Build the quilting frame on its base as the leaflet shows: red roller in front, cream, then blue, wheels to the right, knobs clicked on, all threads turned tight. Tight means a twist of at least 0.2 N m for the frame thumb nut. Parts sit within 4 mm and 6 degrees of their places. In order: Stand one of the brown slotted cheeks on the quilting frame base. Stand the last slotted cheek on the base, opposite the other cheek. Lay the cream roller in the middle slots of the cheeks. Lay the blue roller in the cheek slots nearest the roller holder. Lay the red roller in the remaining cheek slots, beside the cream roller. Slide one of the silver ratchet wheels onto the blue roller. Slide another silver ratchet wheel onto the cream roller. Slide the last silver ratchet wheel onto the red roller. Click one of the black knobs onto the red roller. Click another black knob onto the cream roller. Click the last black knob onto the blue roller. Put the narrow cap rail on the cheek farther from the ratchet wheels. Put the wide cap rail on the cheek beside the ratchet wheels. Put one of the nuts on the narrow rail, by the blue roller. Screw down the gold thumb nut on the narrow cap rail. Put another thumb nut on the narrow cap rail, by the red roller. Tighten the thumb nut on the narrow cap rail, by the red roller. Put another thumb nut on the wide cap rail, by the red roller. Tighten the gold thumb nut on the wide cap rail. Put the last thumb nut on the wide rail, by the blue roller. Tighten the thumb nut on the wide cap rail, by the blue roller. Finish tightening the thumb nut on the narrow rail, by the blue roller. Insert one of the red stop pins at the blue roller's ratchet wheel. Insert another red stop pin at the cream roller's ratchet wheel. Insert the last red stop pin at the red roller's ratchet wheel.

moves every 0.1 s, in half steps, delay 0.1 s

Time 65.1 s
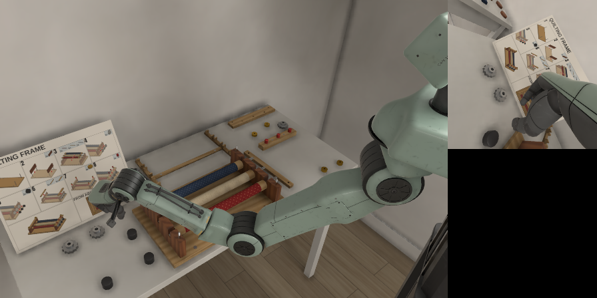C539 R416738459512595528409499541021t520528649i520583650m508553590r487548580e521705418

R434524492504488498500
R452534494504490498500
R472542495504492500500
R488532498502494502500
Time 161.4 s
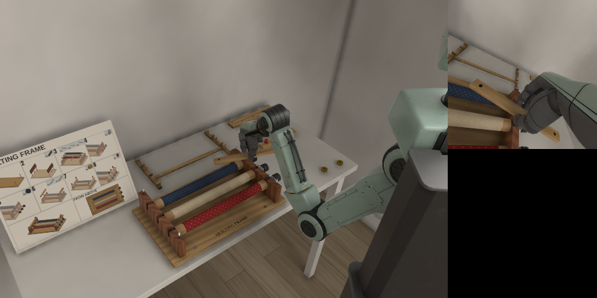C539 R530718515500600502468498595016t519536649i531571650m508571650r487552568e581727446

R448500444498464502500
R448500444498462500500
R448500444498462500500
R448500446498464502500
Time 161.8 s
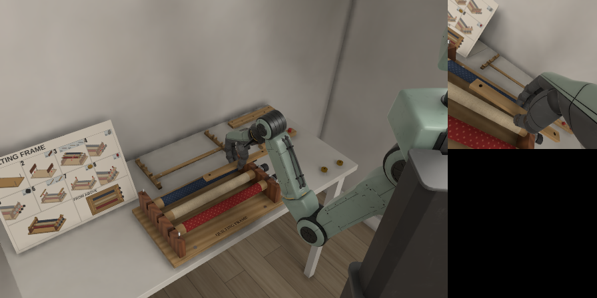C539 R517718500500600502440498580016t519536649i531570650m508571650r487552568e579728442

R452500448498466502500
R458500455498472502500
R469498467498478502500
R483498483498488500500
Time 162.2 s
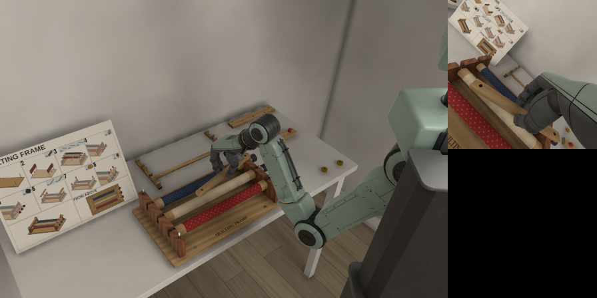C539 R508718491499600501424498565016t519536649i531570650m508571650r487552568e577728440

R496500494500496500500
hold
hold
hold
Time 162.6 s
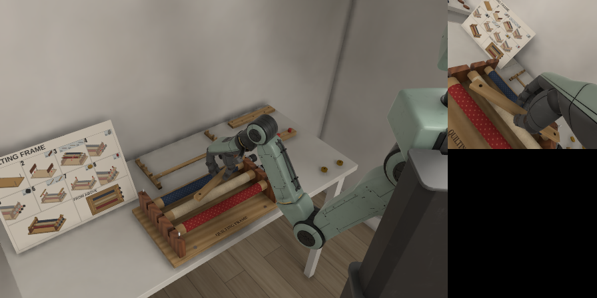C539 R506718488499600501420498560016t519536649i531570650m508571650r487552568e577727440

B508500500
B522500500
B535500500
B542500501
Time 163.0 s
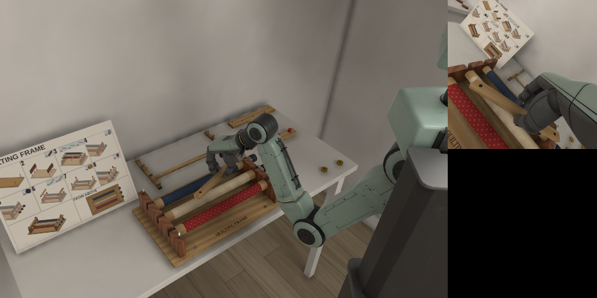C539 R506717494499600502421498561016t519536649i531570650m508571650r487552568e577727448

R500502506 B543500501
B537500501
B526500501
hold
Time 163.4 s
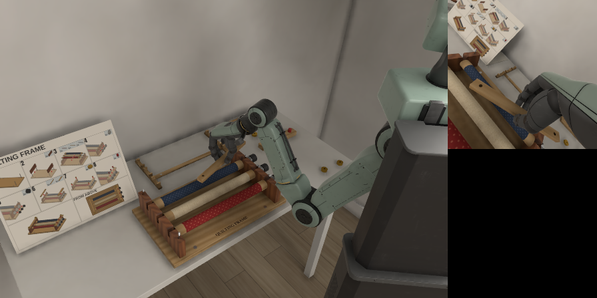C539 R508718511499600501420499561016t519536649i531570650m508571650r487552568e578727462

hold
hold
hold
hold
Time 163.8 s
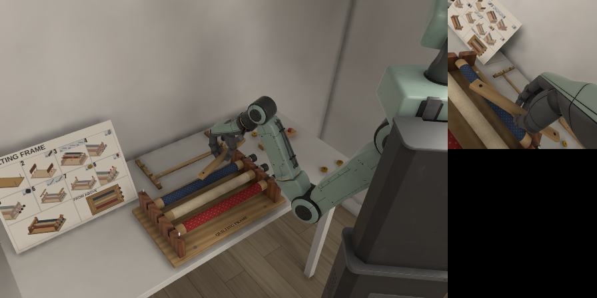C539 R507718512499600501420498560016t519536649i531570650m508571650r487552568e579727464

hold
hold
hold
hold
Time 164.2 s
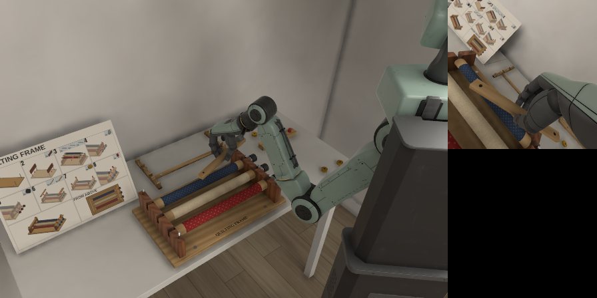C539 R508718513499600501420498560016t519536649i531570650m508571650r487552568e579727464

hold
R488500486500490500500t504526491m499489495
R473500471500480500500
R461498457500474500500
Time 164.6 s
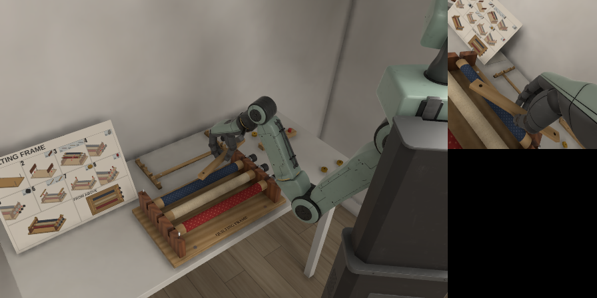C539 R506718511499600501417498556016t520536648i531571650m508571650r487552568e578727464

R454498450500468500500
R450500446500464500500
R448500446498464500500
R448498444498464502500
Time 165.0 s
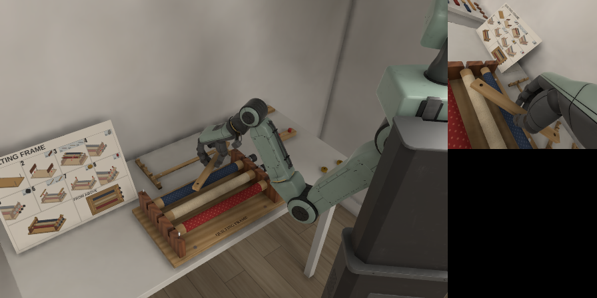C539 R497718501499600501407499537016t520536648i531571650m508571650r487552568e574726463

R448498444500462502500
R448500444500462500500
R448500444498464500500
R448500446498464502500
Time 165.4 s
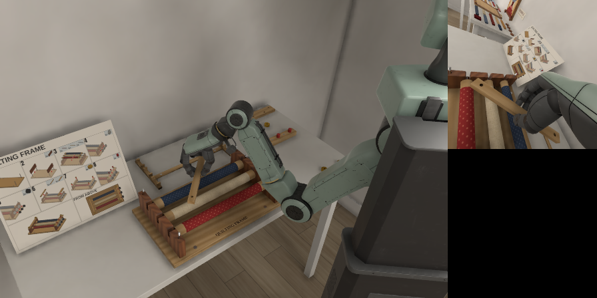C539 R485718488499600501400499510016t520536648i531571650m508571650r487552568e568723462

R448498446498462502500
R448498444498462502500
R448498444500464502500
R448500444500464502500
